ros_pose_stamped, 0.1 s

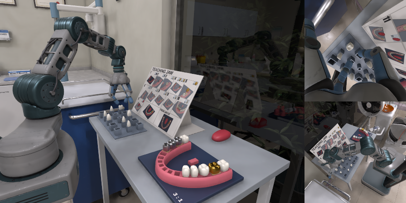R 464 392 86, 1 -9 -100, 7 -99 9, 160, tips 0 -126 136, 24 0 158, 0 125 137, -25 0 157. Base. Camera 142 -542 383, 46 83 -30, 87 -49 0
pose: {position: {x: 0.4643, y: 0.3921, z: 0.0856}, orientation: {x: 0.998, y: 0.036, z: 0.003, w: 0.047}}
gripper: {position: 0.1604}
thumb: {thumb_x: 0.0000, thumb_y: -0.1259, thumb_z: 0.1358}
index: {index_x: 0.0243, index_y: 0.0000, index_z: 0.1575}
middle: {middle_x: 0.0000, middle_y: 0.1248, middle_z: 0.1368}
ring: {ring_x: -0.0246, ring_y: 0.0000, ring_z: 0.1575}
base: {forward: 0.0000, left: 0.0000, turn_left: 0.000}

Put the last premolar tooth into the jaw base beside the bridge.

pose: {position: {x: 0.4660, y: 0.4140, z: 0.0749}, orientation: {x: 0.999, y: 0.018, z: 0.000, w: 0.043}}
index: {index_x: 0.0243, index_y: 0.0000, index_z: 0.1579}
middle: {middle_x: 0.0000, middle_y: 0.1253, middle_z: 0.1361}
ring: {ring_x: -0.0245, ring_y: 0.0000, ring_z: 0.1575}
